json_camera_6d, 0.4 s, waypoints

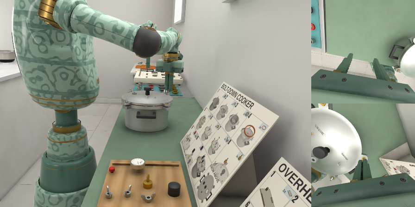R 57 -66 1056, -4 96 27, 94 13 -31, 2. L -45 -229 1444, -4 96 27, 1 27 -96, 60. Base. Camera 422, 4 -96 -27
{"right": {"position": [0.057, -0.066, 1.056], "rotation": [0.334, -0.244, 0.910, 0.942, 0.125, -0.312], "gripper": 0.002}, "left": {"position": [-0.045, -0.229, 1.444], "rotation": [0.999, 0.039, 0.026, 0.015, 0.270, -0.963], "gripper": 0.060}, "base": [0.000, 0.000, 0.000]}

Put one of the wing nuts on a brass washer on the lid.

{"right": {"position": [0.055, -0.045, 1.060], "rotation": [0.333, -0.245, 0.910, 0.942, 0.125, -0.311], "gripper": 0.000}, "left": {"position": [-0.045, -0.229, 1.444], "rotation": [0.999, 0.039, 0.026, 0.015, 0.270, -0.963], "gripper": 0.060}, "base": [0.000, 0.000, 0.000]}
